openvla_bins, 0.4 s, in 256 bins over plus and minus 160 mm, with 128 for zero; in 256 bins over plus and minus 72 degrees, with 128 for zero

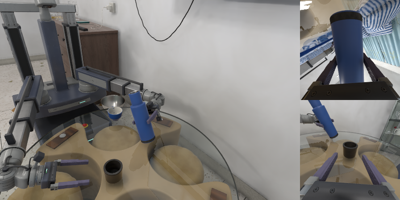R -243 270 645, 90 10 43, 33 50 -80, 80. L -41 105 833, -41 44 -80, 86 -10 -50, 72. Camera 1097, 6 -86 -51

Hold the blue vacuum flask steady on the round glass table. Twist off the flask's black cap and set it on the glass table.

128 128 128 128 128 128 255 123 104 176 119 136 94 203
